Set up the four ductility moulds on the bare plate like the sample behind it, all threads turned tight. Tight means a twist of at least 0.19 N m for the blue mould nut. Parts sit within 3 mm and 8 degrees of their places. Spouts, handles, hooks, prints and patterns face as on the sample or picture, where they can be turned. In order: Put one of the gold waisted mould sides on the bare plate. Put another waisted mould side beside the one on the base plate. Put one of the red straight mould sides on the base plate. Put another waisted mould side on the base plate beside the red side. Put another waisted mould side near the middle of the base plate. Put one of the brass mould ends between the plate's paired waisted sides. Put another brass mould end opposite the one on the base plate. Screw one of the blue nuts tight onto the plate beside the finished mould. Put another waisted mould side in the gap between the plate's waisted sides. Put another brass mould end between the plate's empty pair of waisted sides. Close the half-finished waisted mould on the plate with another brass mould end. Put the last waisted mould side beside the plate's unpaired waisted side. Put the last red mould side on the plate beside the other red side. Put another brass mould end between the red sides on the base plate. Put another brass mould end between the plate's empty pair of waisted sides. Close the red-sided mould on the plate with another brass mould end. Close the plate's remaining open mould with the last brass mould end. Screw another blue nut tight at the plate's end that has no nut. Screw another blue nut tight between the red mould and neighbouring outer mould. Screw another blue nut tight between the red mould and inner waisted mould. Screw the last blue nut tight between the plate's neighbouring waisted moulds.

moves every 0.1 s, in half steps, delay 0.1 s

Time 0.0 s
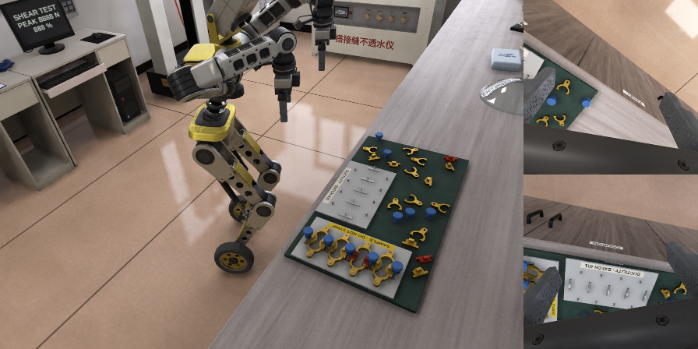C539 R506649508500600500516500599110e439610486 L542641573500600500516500599110e526598643

hold
B500500498
B500500492
B500500484
B500500477
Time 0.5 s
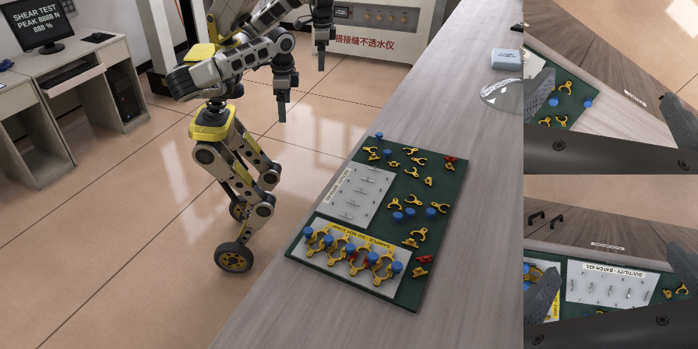C539 R504649507500600500517500598110e438610486 L542641572500600500517500598110e527598642

R498500499 B500500469
B500500462
L499500497 B500500455
B500500449
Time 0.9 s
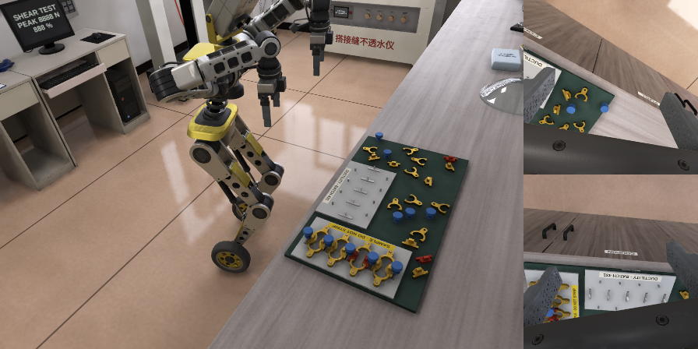C539 R493649501500600500527500596110e426610487 L538641562500600500527500596110e530598635

R498500499 B500500443
B500500438
B500500433
B500500429
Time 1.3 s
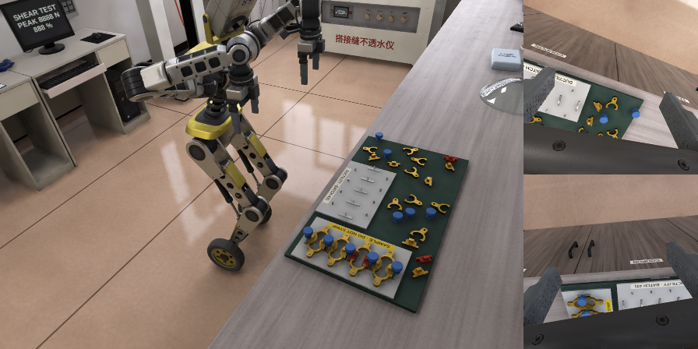C539 R473649495500600500545500590110e406610493 L528641547500600500544500590110e533598620

B500500425
L498500499 B500500422
B500500421
B500500420
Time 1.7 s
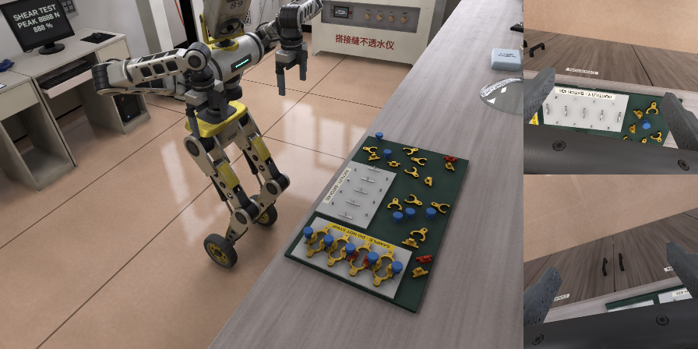C539 R445649492500600500564500577110e380610505 L511641529500600500564500577110e533599600

B500500419
B500500419
B500500421
B500500423
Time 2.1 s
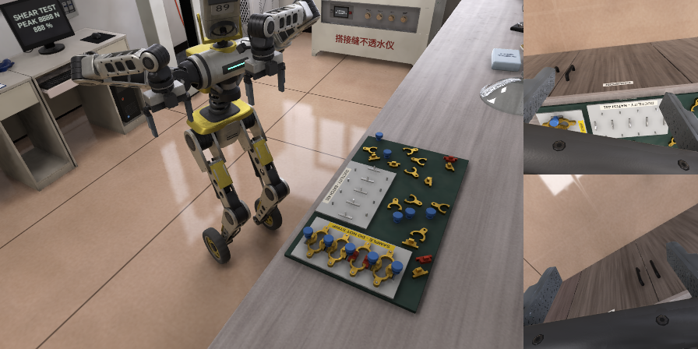C539 R416649496500600500581500558110e356610526 L489641516500600500581500558110e528599579

B500500425
B500500428
B500500432
L502500501 B500500436
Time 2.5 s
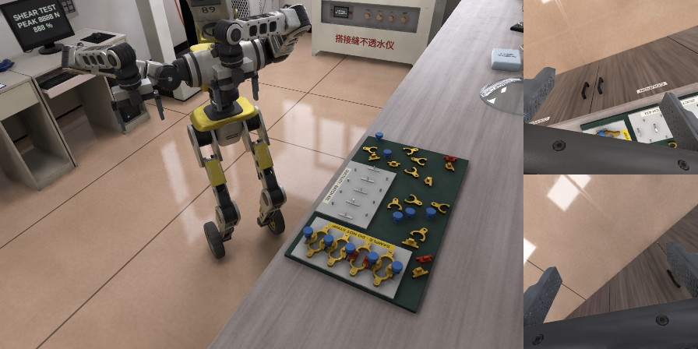C539 R392649506500600500592500538110e340610549 L467641509500600500592500538110e519599561

B500500442
B500500448
B500500454
B500500460
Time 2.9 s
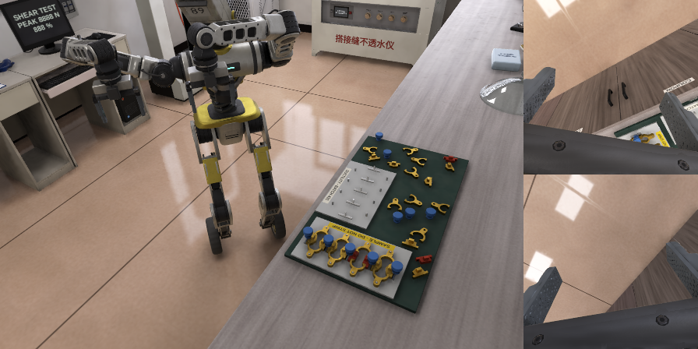C539 R375649518500600500598500521110e331610570 L449641508500600500598500521110e509598549

B500500467
R501500498 B500500475
B500500483
R503500499 L503500499 B500500490
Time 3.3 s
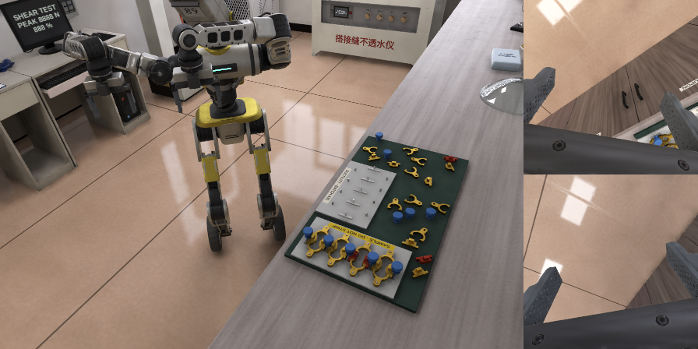C539 R366649525500600500599500512110e327610583 L440641508500600500599500512110e503598543

B502500496
B508500500
B518500501
B530500500
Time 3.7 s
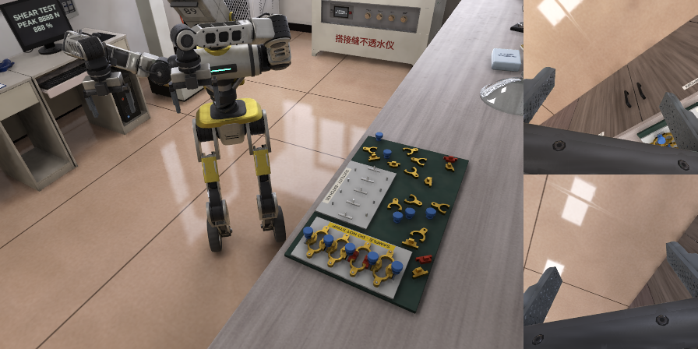C539 R366649524500600500599500511110e327610583 L439641506500600500599500511110e502598540

B540500500
B548500500
B555500500
B561500500
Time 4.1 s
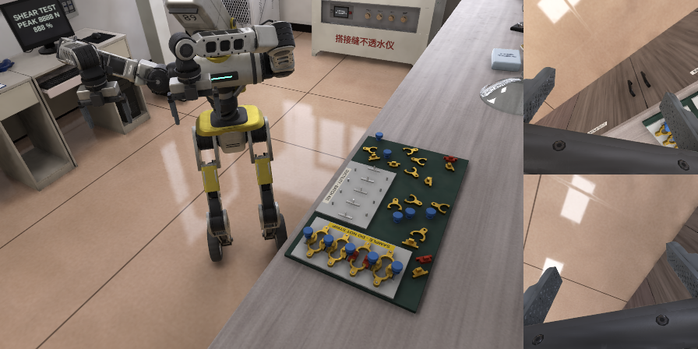C539 R368649505500600500599500511110e329610567 L441641487500600500599500511110e504598524

B564500501
B565500501
B564500500
B562500500
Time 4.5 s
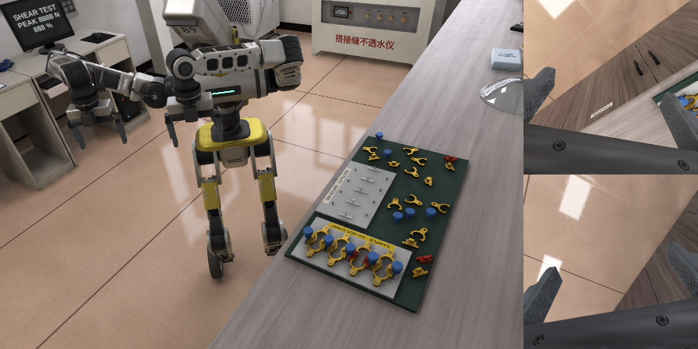C539 R372649476500600500599500511110e332610538 L445641458500600500599500511110e507598496

B558500500
B552500500
B544500500
B535500500
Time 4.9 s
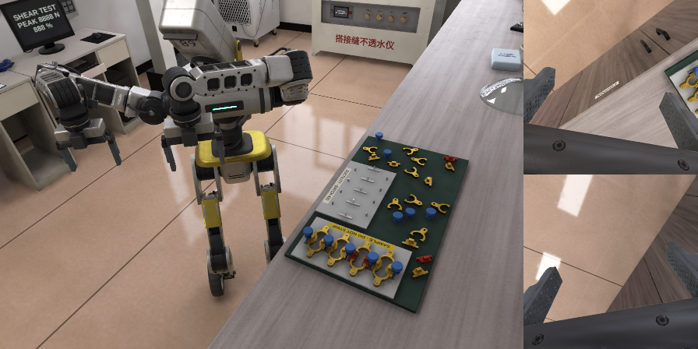C539 R374649451500600500599500511110e335610512 L447641433500600500599500511110e510598470

B525500500
B515500500
hold
hold
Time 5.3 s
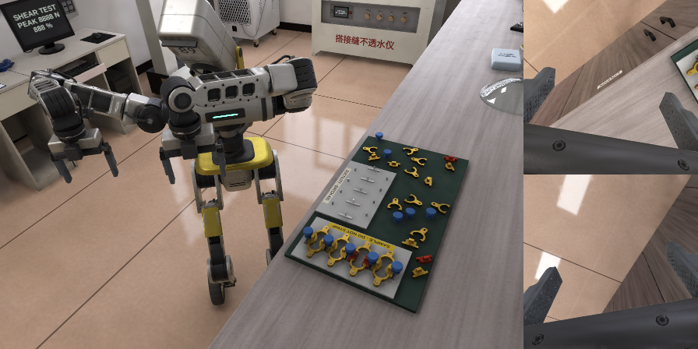C539 R375649441500600500599500511110e336610500 L449641423500600500599500511110e511599458

L523508512500496500460 B500500500
L552518521500490500460
L582526530500484500460
L600532542500478500460
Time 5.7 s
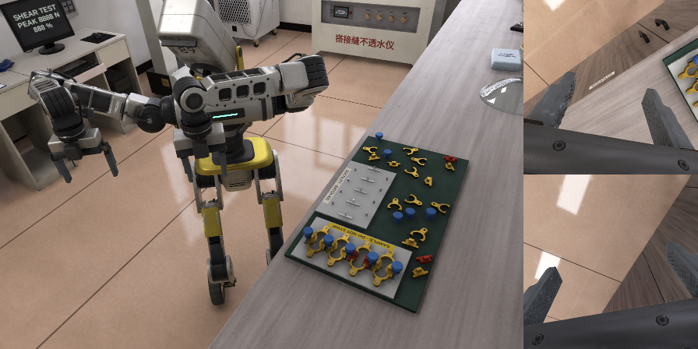C539 R375649441500600500599500511110e336610500 L456644427500600500599500516070e518598458

L609534547500478500460e617500535
L612536546500478500488e613506544
L612536546503478499500e610516549
L612536546503478499500e604524555
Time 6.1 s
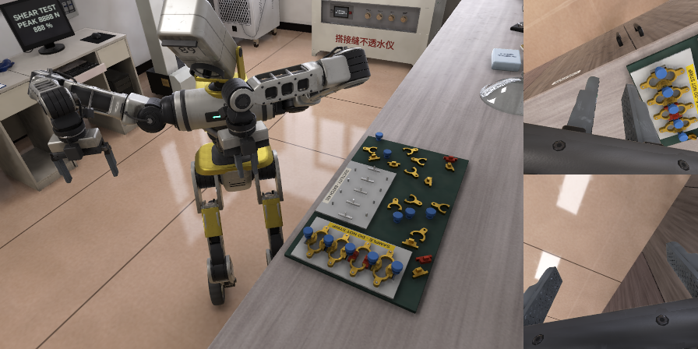C539 R375649442500600500599500511110e336610500 L480652437499600499594501533026e544599465

L610536545501478498500e600530564
L609536547501478498500e596538571
L611536547501478498500e589546579
L612536546501476498500e583556587
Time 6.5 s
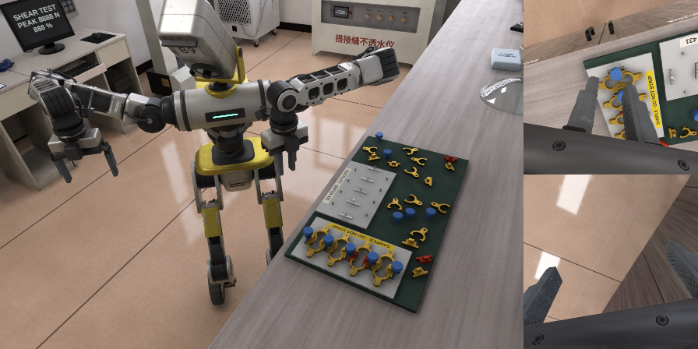C539 R375649442500600500599500511110e336610500 L505660448499600500587501549026e566606479

L612536546501476498500e575568594
L610536545501478498500e566580598
L612536541501478498500e553584605
L614536540501478498500
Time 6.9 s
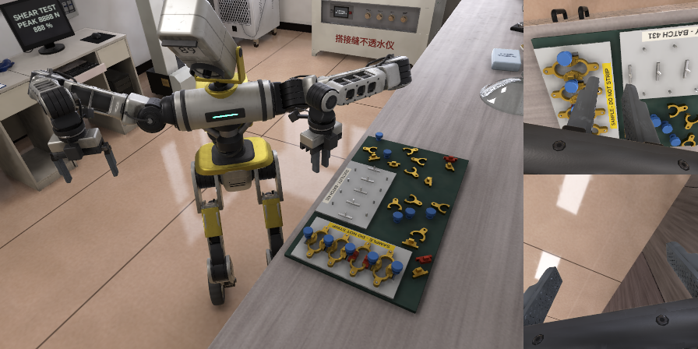C539 R375649442500600500599500511110e336610500 L529668458499600500577501563026e583621500

L613536544501478498500
L612536548501478498500
L612536548501478498500
L613536547501478498500
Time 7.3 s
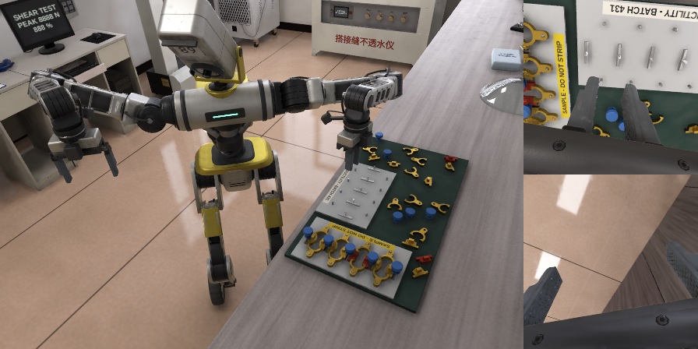C539 R375649442500600500599500511110e336610500 L553676468499600499565501576026e588643525

L613536547501478498500e473546585
L613536547502478496500e473512581
L615536548502478496500e473488576
L616534546501478498500e476468567
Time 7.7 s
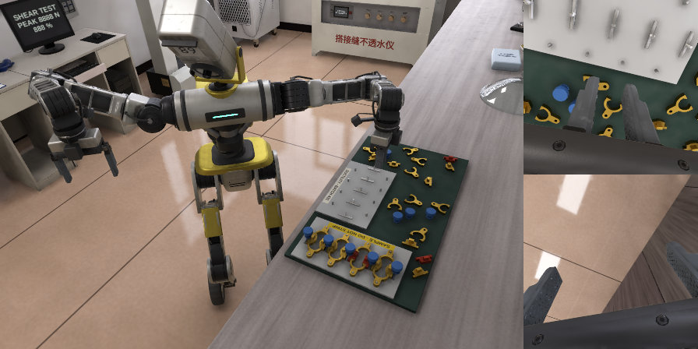C539 R375649442500600500599500511110e336610500 L577685478499600500552501586026e582654545

L616534546501476498500e481460549
L616534546501478498500
L616536546501478498500
L616536546501478498500
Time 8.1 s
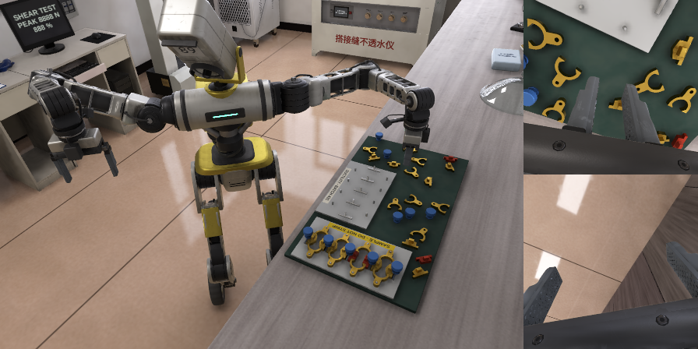C539 R375649442500600500599500511110e336610500 L602692489499600500536501593026e578648556

L614536545499478497500e504502493
L614536545499478497500e509504482
L614536545501478498500e517500468
L611536543501478498500e523494456
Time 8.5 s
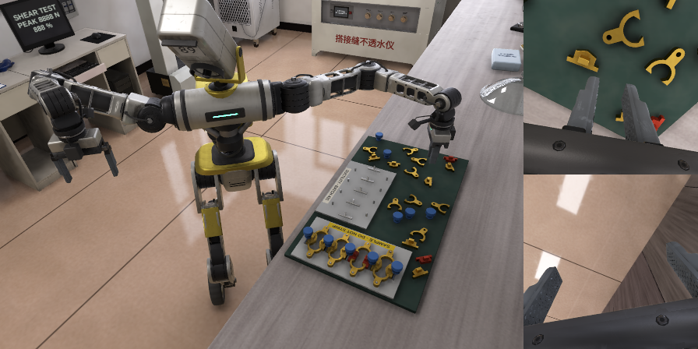C539 R375649442500600500599500511110e336610500 L627701499499600499519501598026e579648554

L588536535501482498500e521500457
L562532524501488498500
L533518511
L512506502
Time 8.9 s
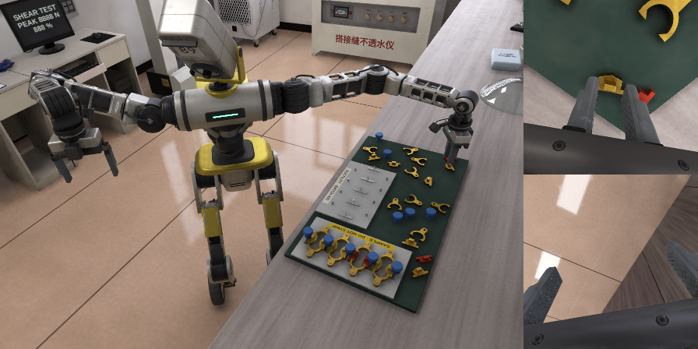C539 R375649442500600500599500511110e336610500 L643708506499600500507500600026e583647546

hold
L501500498501500498500
hold
hold
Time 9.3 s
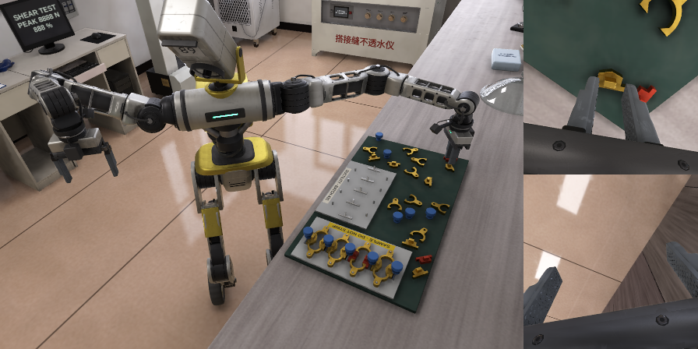C539 R375649442500600500599500511110e336610500 L644708506500600500507500600026e583647545

L502514501
L504528502
L504526500
L501518498
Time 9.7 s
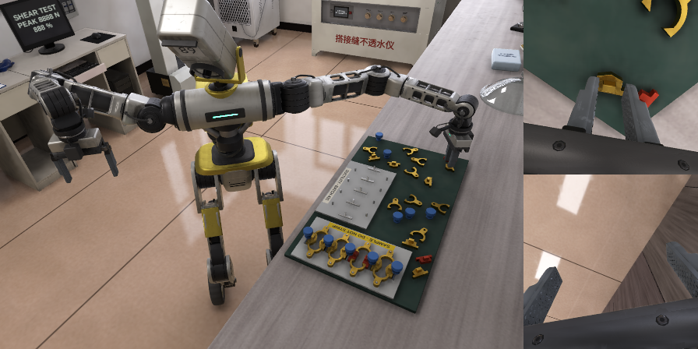C539 R375649442500600500599500511110e336610500 L644712506500600500507500600026e583647544

hold
L500502500
hold
hold
L500500500500500500474
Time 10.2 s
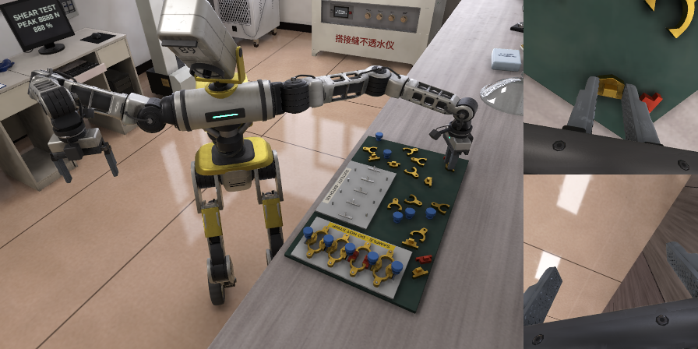C539 R375649442500600500599500511110e336610500 L644714506500600500507500600026e584647543

hold
hold
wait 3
L500496500
L500478500
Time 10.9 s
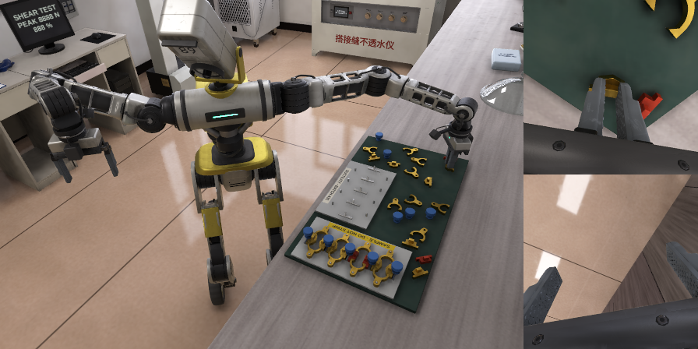C539 R375649442500600500599500511110e336610500 L644714506500600500507500600013e584647543

L496462500
L478468491500492500500
L454484480500484500500
L427492468500476500500e481510540
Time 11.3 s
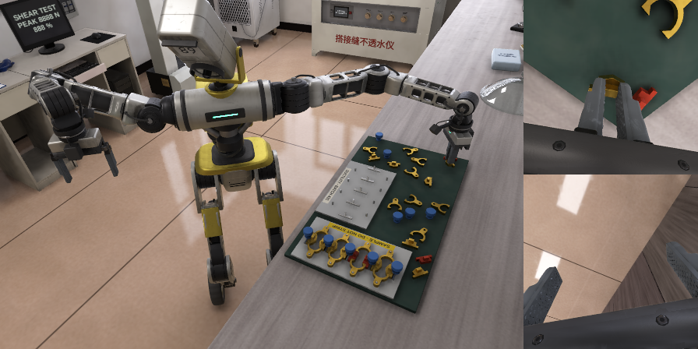C539 R375649442500600500599500511110e336610500 L642708505500600500505500600013e583647546

L404492458500468500500e482508538
L397494454499466502500e483506532
L396496454499466502500e489504521
L396498454499464502500e492502514
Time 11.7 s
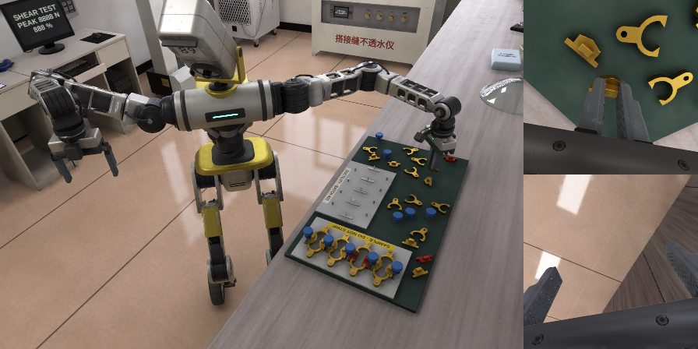C539 R375649442500600500599500511110e336610500 L623706497501600500483500599013e579648554

L396498454499464502500e496500507
L396498454499466502500e501500498
L394498453499466502500e507502488
L394498453499464502500e512500477
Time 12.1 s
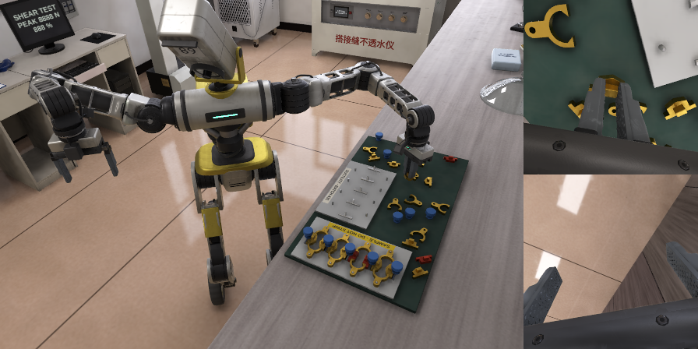C539 R375649442500600500599500511110e336610500 L600706487501600500458500591013e578648555

L396498454501464503500e519496465
L396498454501466503500e523494453
L396498454500466500500e526490443
L396498454500464500500e527486428
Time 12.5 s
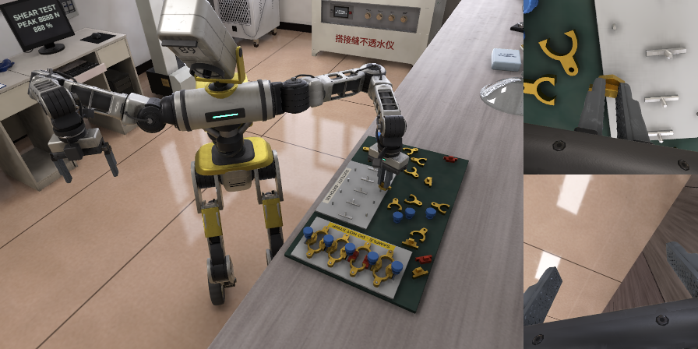C539 R375649442500600500599500511110e336610500 L577705476500600500435500576013e582647548

L401500456499466502500e523488422
L423500466499474502500
L450500478500482500500
L474504489500490500500
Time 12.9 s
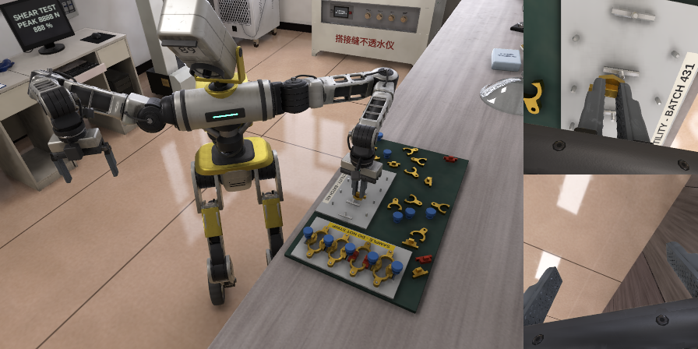C539 R375649441500600500599500511110e336610500 L556705467500600500419500559013e587645532

L489506494499496502500
L496504498499498502500
hold
hold
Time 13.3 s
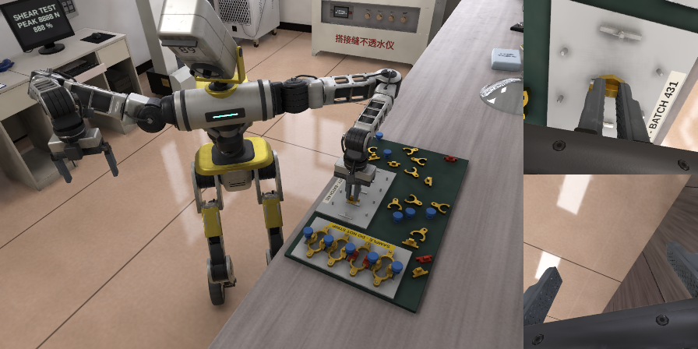C539 R375649442500600500599500511110e336610500 L552706465500600500416500555013e588644528

L501508498
L501516498
L500518500
L500518500
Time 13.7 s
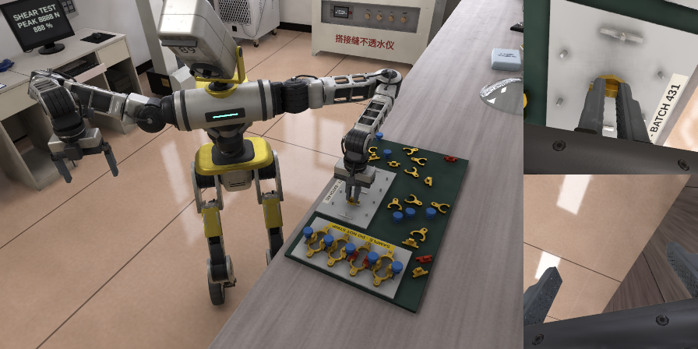C539 R375649442500600500599500511110e336610500 L552708465500600500416500555013e588644528

L500516500
L499512502
L499506502
hold
